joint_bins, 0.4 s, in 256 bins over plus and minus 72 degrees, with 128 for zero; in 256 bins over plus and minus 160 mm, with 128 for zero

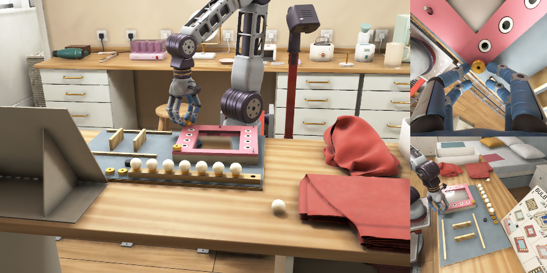R joints 40 -13 135 0 59 1, 534 -185 870, 0 0 -100, 75 -66 0, 29, tips 18 -22 147, 18 22 147, -18 21 146, -18 -21 146. Torso joints 180. Base. Camera 1786 86 1314, -92 -15 -37, -15 99 -2

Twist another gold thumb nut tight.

126 131 125 128 128 43 58 128 128 128 128 128 128 128 128 128 128 128 128 128 128 128 128
